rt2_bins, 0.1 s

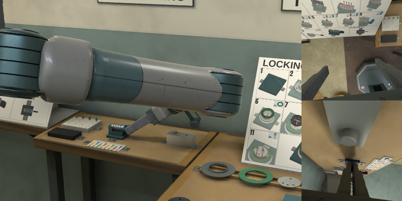R 692 -182 32, 7 81 -58, -100 9 0, 5. L 613 271 306, 0 0 -100, 0 -100 0, 128. Camera -635 -754 590, 89 34 -31, 35 -94 -2

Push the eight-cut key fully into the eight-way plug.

0 128 128 128 128 128 128 195 128 128 128 128 128 128 0
